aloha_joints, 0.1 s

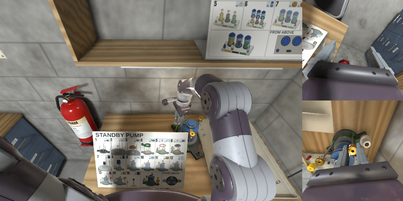R joints -6 22 23 83 1 52 79, 492 -142 186, 0 1 -100, 96 28 1, 24. L joints 69 -11 25 134 0 32 -52, 136 388 177, 0 -1 -100, -30 95 -1, 94. Torso joints 768. Base. Camera 24 5 769, 72 1 -69, 1 -100 0
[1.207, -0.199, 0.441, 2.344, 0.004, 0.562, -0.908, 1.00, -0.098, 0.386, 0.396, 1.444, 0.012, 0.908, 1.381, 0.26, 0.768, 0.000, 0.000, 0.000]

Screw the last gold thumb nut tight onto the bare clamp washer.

[1.206, -0.202, 0.441, 2.346, 0.003, 0.562, -0.906, 1.00, -0.094, 0.386, 0.396, 1.444, 0.007, 0.908, 1.859, 0.00, 0.769, 0.000, 0.000, 0.000]
